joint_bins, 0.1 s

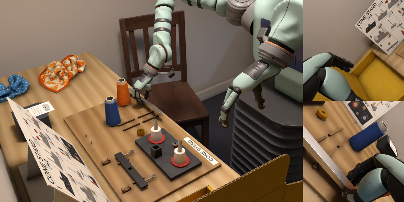R joints 85 87 -112 121 38 -47 98, 454 -346 43, 1 -10 -99, 100 7 0, 9, tips 13 24 104, 20 46 105, 6 46 105. L joints 89 84 -51 113 114 -101 83, 500 268 360, 0 0 -100, -100 0 0, 81, tips 13 10 103, 18 -89 104, 3 -90 105. Torso joints 238. Base. Camera 892 671 747, -36 -76 -54, -88 46 -6

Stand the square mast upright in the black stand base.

134 133 128 132 137 127 121 0 128 128 128 128 128 128 128 128 128 128 128 128 128 128 128 128 255 128 128 128 128 128 128 128 128 128 128 128 128 128
